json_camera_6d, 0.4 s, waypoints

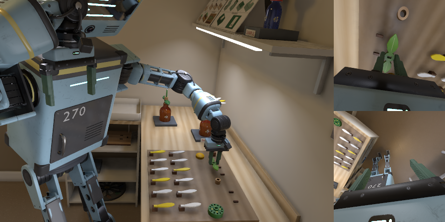R -236 -40 642, -7 93 36, -56 27 -79, 110. L 230 249 1265, -8 92 38, -99 -2 -15, 26. Base. Camera 733, 7 -93 -36
{"right": {"position": [-0.236, -0.040, 0.642], "rotation": [0.828, 0.259, -0.497, -0.556, 0.266, -0.788], "gripper": 0.110}, "left": {"position": [0.230, 0.249, 1.265], "rotation": [0.134, 0.383, -0.914, -0.988, -0.021, -0.154], "gripper": 0.026}, "base": [0.000, 0.000, 0.000]}

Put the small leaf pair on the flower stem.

{"right": {"position": [-0.236, -0.041, 0.643], "rotation": [0.828, 0.258, -0.497, -0.556, 0.266, -0.788], "gripper": 0.110}, "left": {"position": [0.198, 0.107, 1.288], "rotation": [0.417, 0.378, -0.827, -0.905, 0.088, -0.416], "gripper": 0.015}, "base": [0.000, 0.000, 0.000]}
